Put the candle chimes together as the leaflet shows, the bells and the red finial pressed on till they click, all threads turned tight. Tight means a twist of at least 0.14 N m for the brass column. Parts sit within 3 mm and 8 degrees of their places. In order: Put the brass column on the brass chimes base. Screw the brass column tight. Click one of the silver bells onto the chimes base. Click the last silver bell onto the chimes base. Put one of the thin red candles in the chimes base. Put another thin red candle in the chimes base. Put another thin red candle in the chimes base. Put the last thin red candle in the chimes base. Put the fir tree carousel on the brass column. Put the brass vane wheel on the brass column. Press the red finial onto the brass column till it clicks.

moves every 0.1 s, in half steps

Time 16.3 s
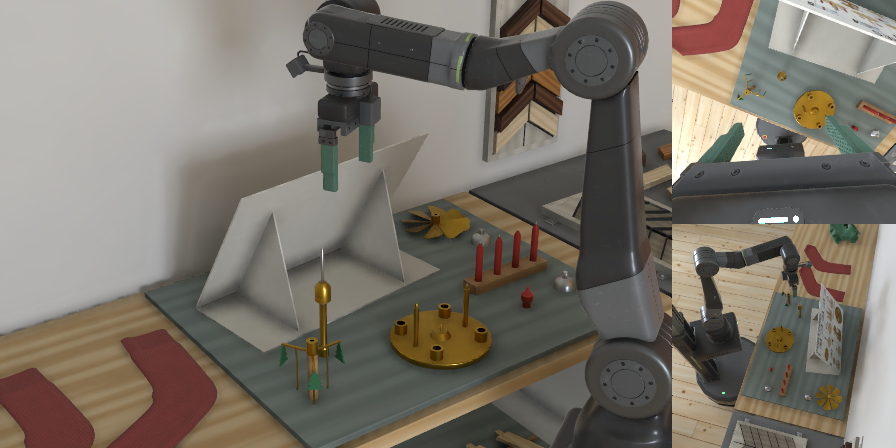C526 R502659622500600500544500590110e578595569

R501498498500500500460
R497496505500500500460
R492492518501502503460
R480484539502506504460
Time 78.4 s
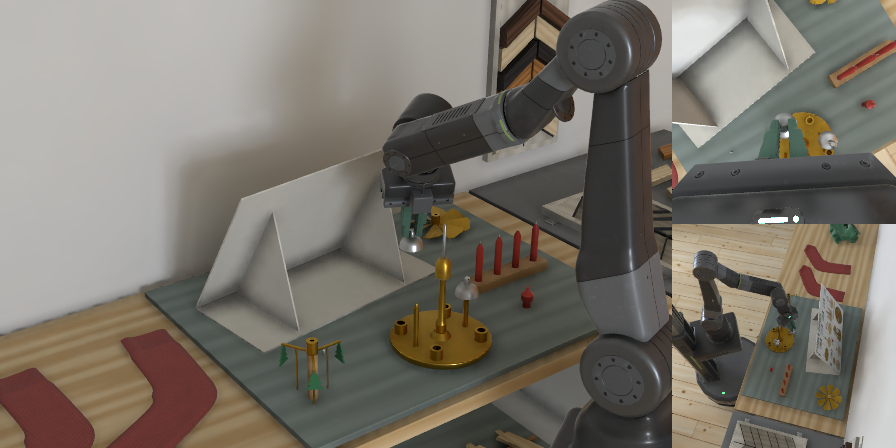C526 R528699650496594534599500513010e581595573

R498502385500508500500
R504522398497506501500
R507546421497504501500
R507556448498504499500
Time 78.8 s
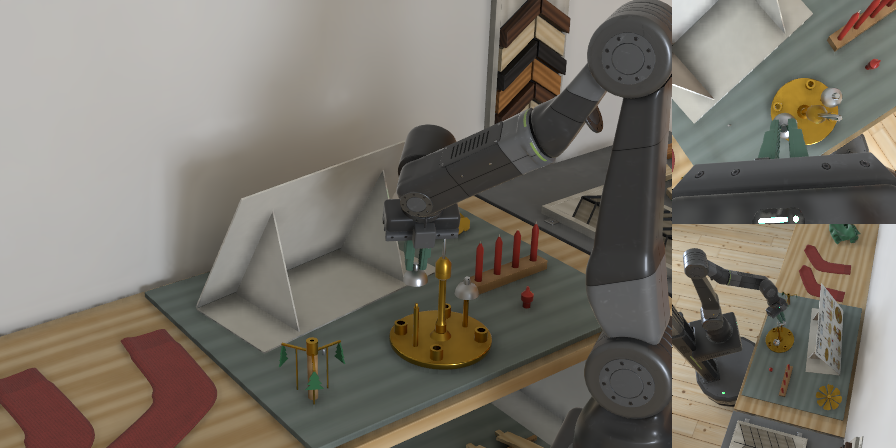C526 R529705630497594535600500508010e587594565

R504550477
R501532494
R500514500499500502500
hold
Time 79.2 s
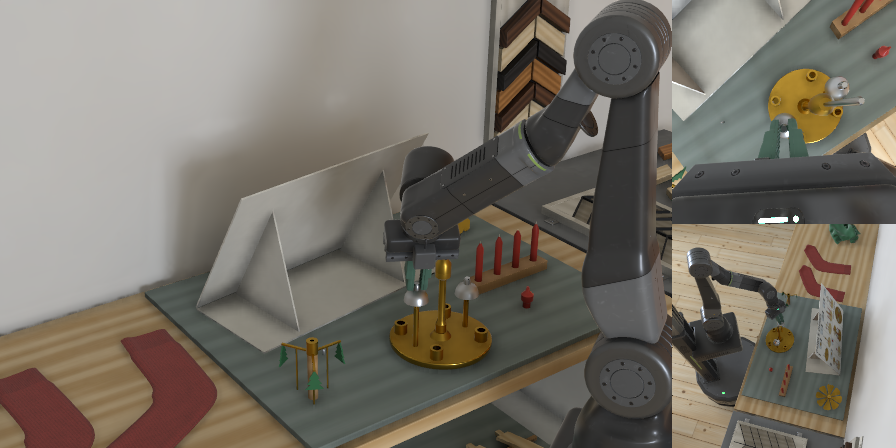C526 R529711629497594534600500507010e584594567

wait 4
R502500501
hold
hold
R500500500
hold
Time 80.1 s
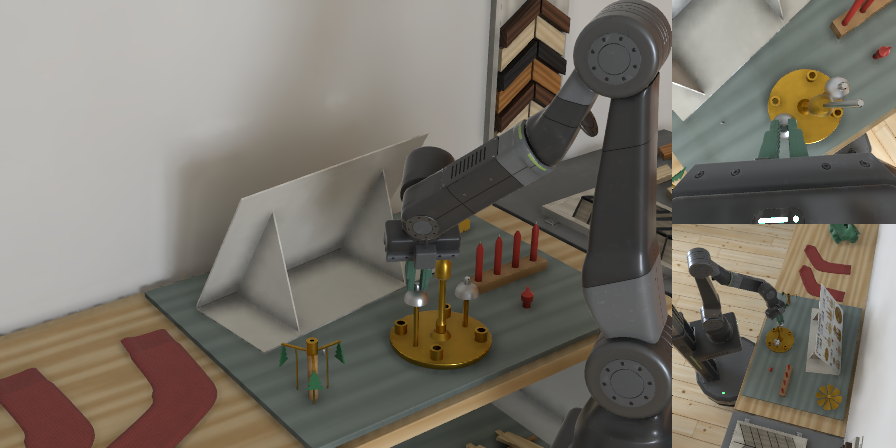C526 R529711629497594534600500508010e584594567

R500500500
R500504500
R500508500
R502510501
R502510501
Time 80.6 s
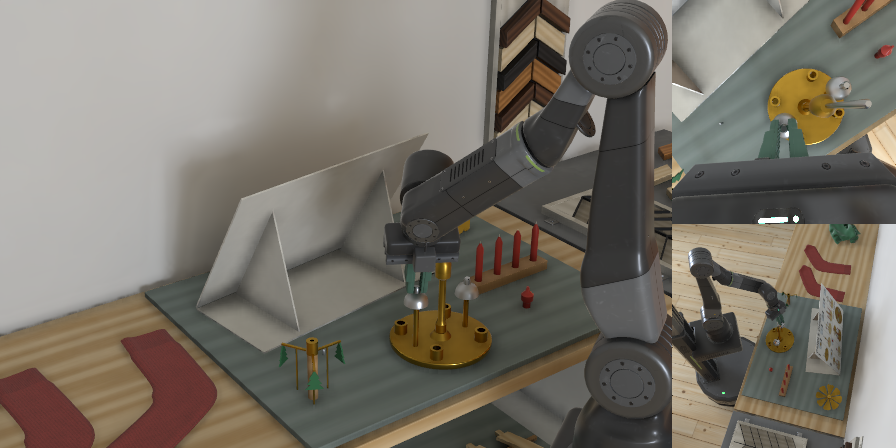C526 R529712629497594534600500507010e582595568

R500512500
R500514500
R501514498
R501514498
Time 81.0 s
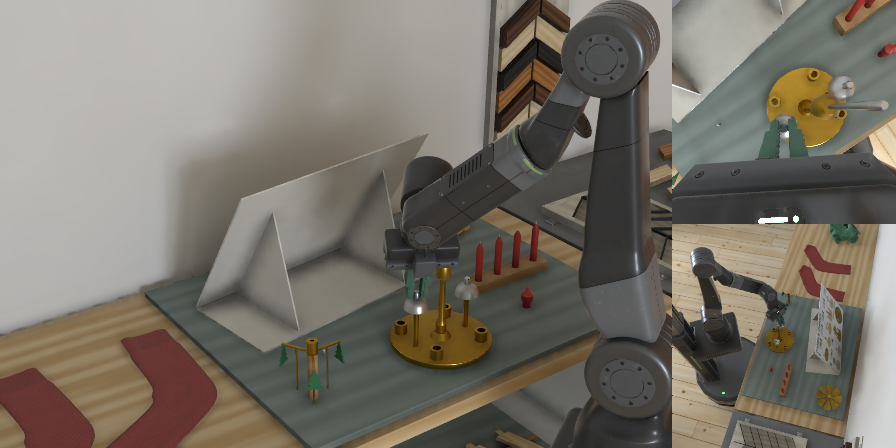C526 R529715630497594534600500508010e581595569

R501520498
R501526498
R501530498
R501534498
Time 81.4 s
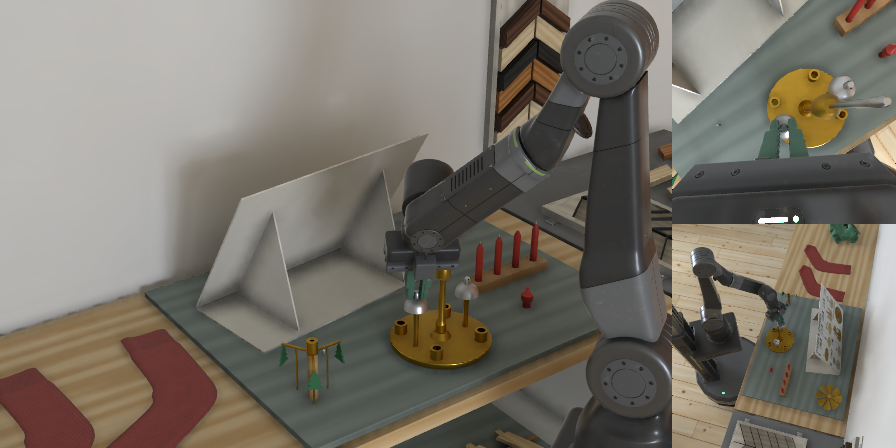C526 R529715630497593536600501508010e580595569

R501536498
R501534498
R501528498
R501520498
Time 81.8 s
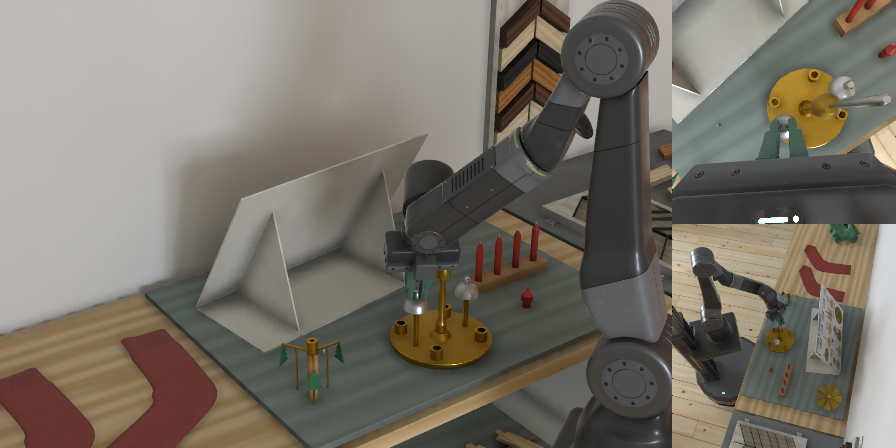C526 R529715630497593536600500508010e580595569

R501516498
R501512498
hold
hold
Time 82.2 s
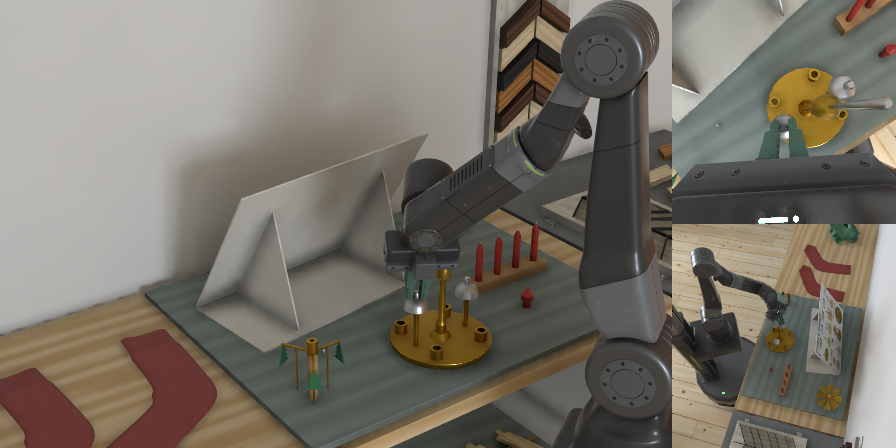C526 R529715630497594535600500508010e580595569

R501518498
R501526498
R501534498
R501542498
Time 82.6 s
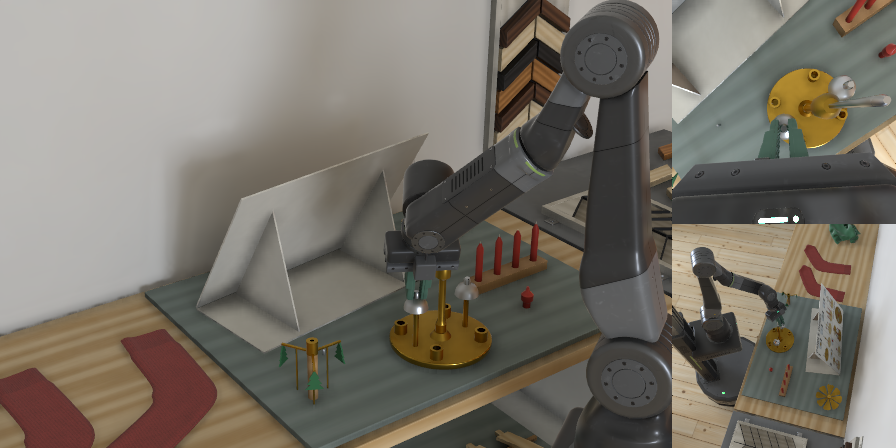C526 R529715630497593536600501508010e580595569

R501548498
R501556498
R496502502500500500500
hold
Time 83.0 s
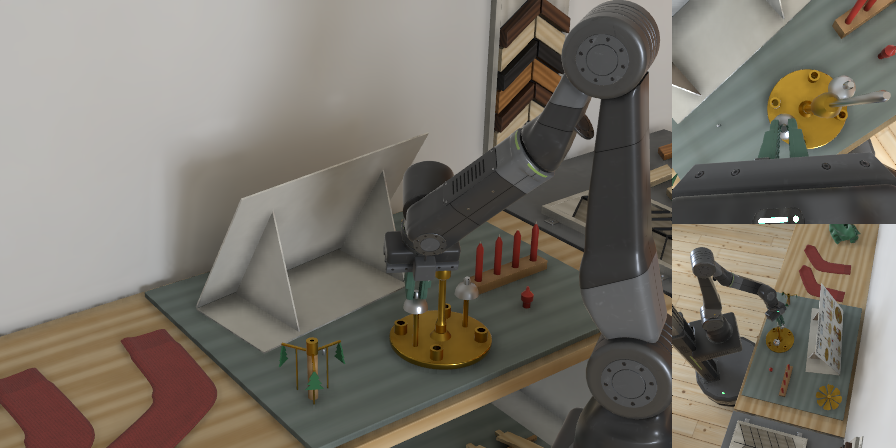C526 R528715630496593537600501508010e580595569

hold
hold
hold
R504496498
R507494495
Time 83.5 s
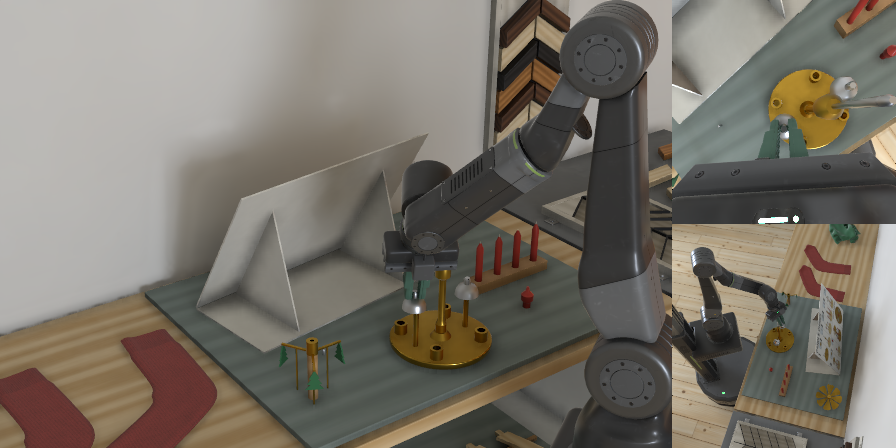C526 R528715630497593536600501508010e580595568

R506500497
R503510499
R500516500
R500518500
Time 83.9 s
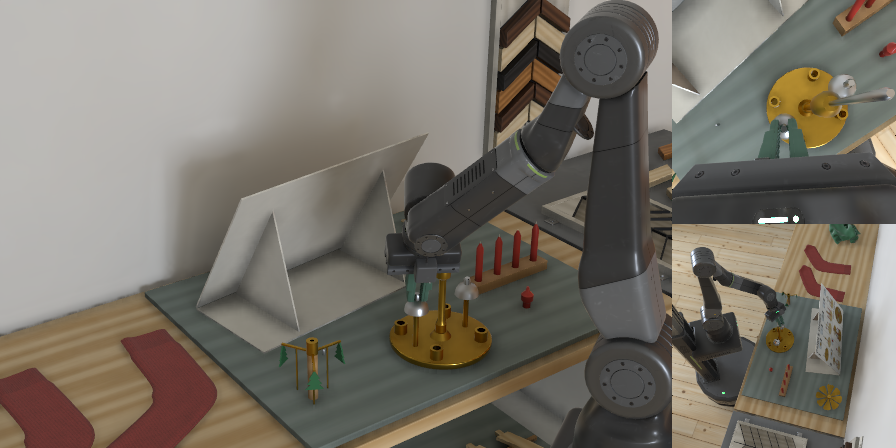C526 R529716629496593536600501508010e580595569

R502518501
R502522501
R502530501
R502536501
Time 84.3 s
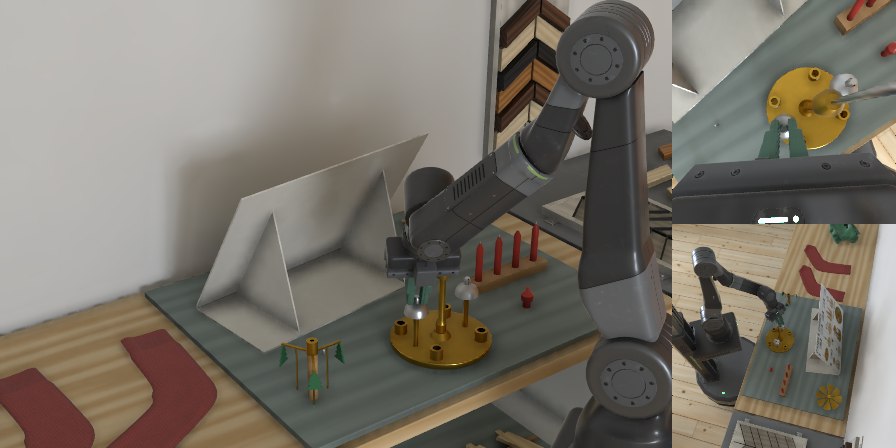C526 R529717629496593537600501508010e578595569

R502538501
R502536501
R503524502
R503512502
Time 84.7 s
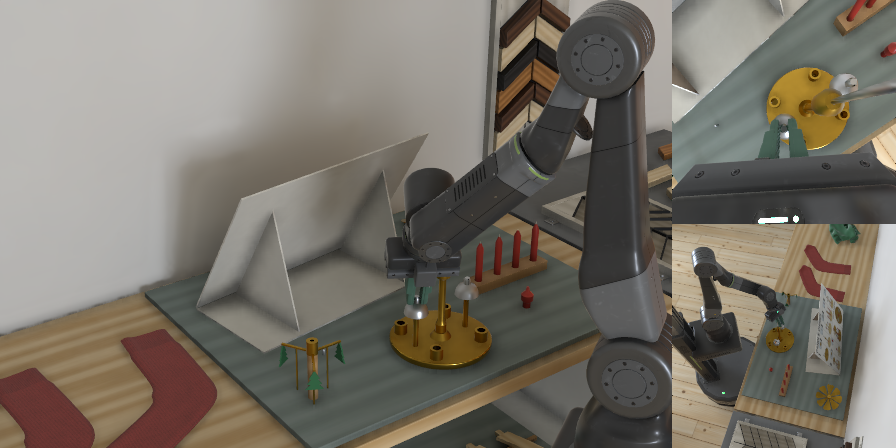C526 R529717629496592538600501508010e579595569

R502508501
hold
R502506501
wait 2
R502504501
R502502501
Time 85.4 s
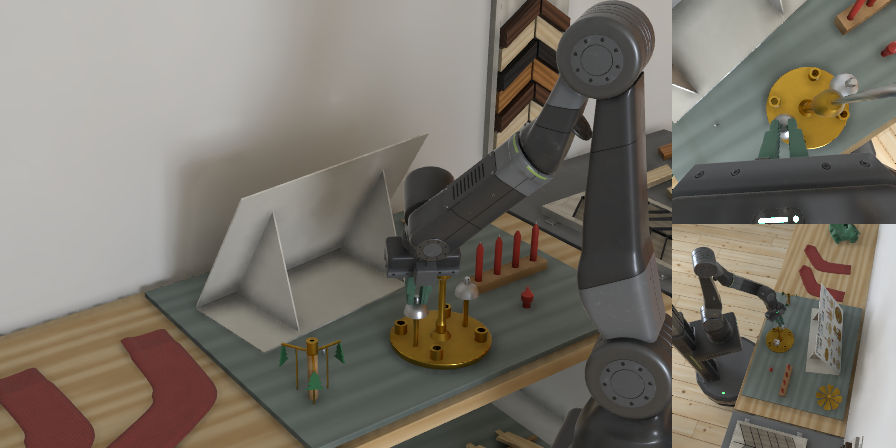C526 R529717629496593537600501508010e579595569

R502500501
hold
R500498500
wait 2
R502498501500500500517
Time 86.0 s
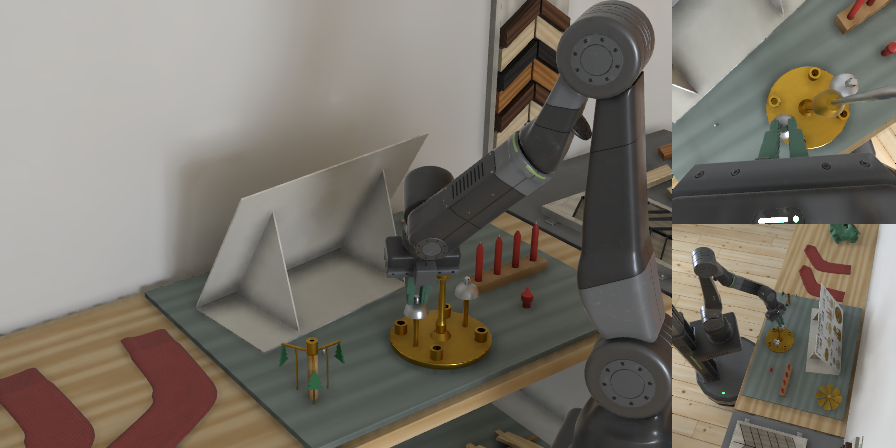C526 R529717629497593536600501508010e579595569

hold
hold
hold
R500492496
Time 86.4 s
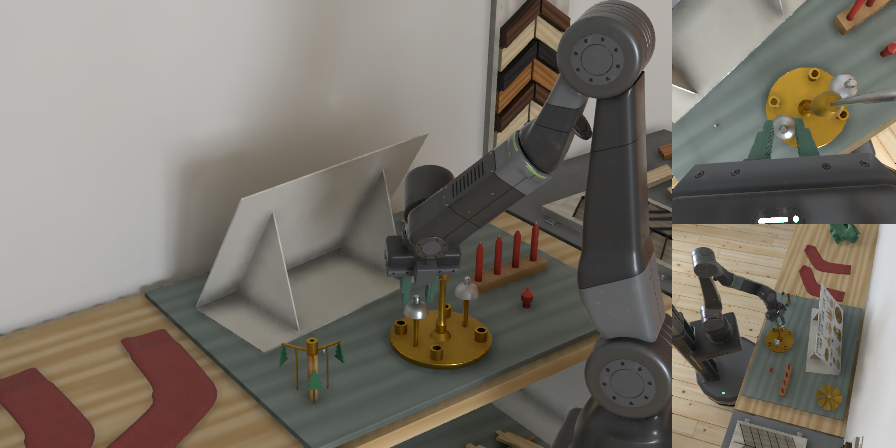C526 R529717629497593536600500508027e579595569

R502480489
R499460490498500499500
R493442500496502500500
R484434523493502500500
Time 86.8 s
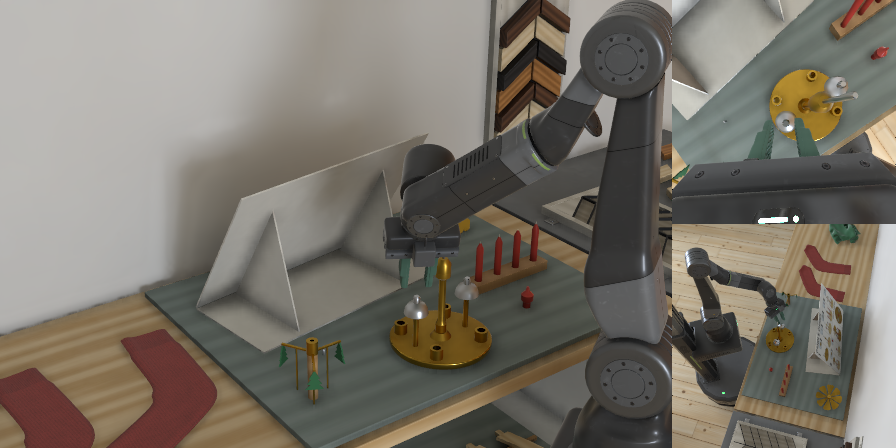C526 R528707629497594535600501507027e585594566

R477440556491504499500
R479454583489504498500
R487468597487504499500
R504478600485506498500
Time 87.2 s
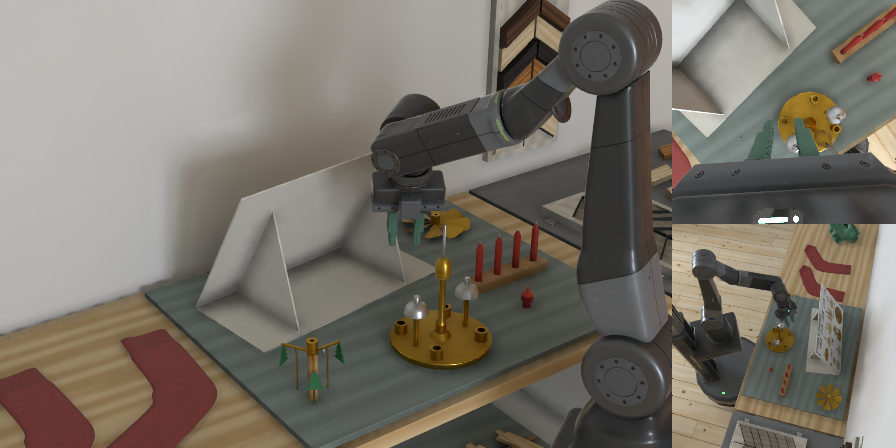C526 R524698646498597526600501504027e581595571

R520486600485506498500
R537496596484506500500
R553504589484506500500
R566510578484506500500
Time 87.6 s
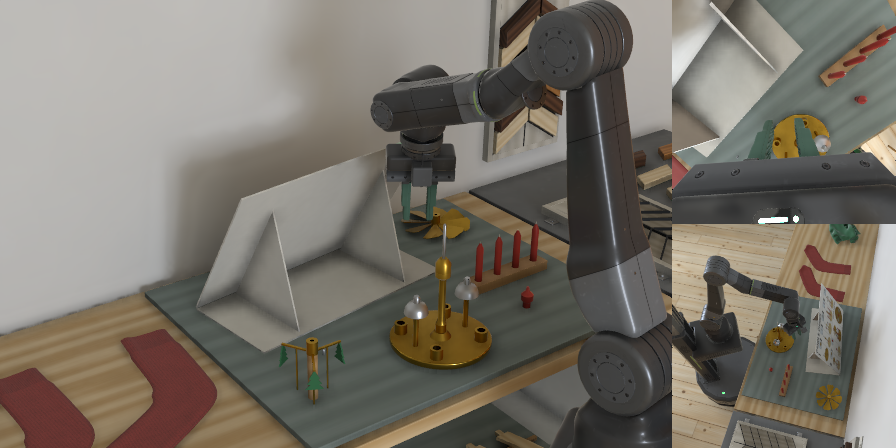C526 R533698667500599513600500500027e575599585

R577516566487506499500
R586522555487506499500
R592528544488506500500
R588536533491504499500
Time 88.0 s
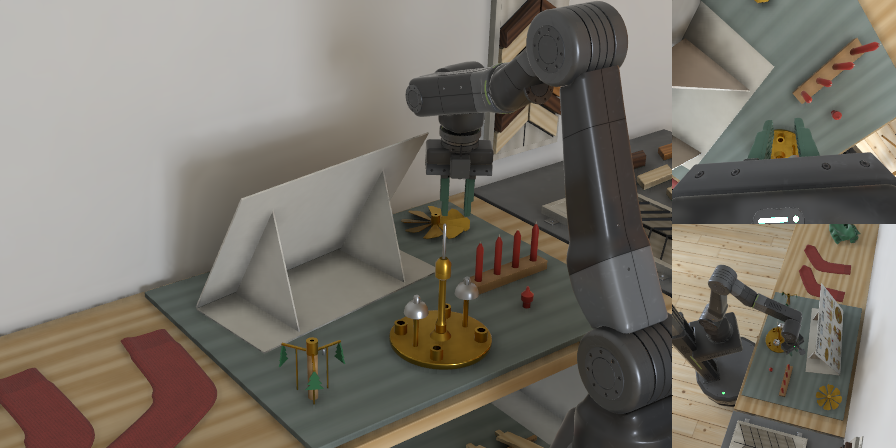C526 R551703678499600503600501495027e577602597

R579544519491502499500
R556542507494502499500
R527536502
R505524499
